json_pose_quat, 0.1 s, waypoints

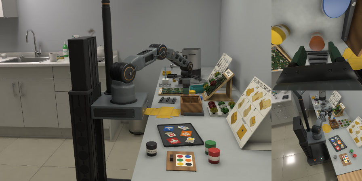R 418 499 81, 0 0 -100, 2 -100 0, 66. Base. Camera 405 -1564 616, -17 95 -25, 99 16 -3
{"arm": {"position": [0.418, 0.499, 0.081], "rotation": [0.000, 1.000, 0.012, -0.001], "gripper": 0.066}, "base": [0.000, 0.000, 0.000]}

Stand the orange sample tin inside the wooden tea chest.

{"arm": {"position": [0.418, 0.497, 0.060], "rotation": [0.002, 1.000, 0.018, -0.001], "gripper": 0.064}}
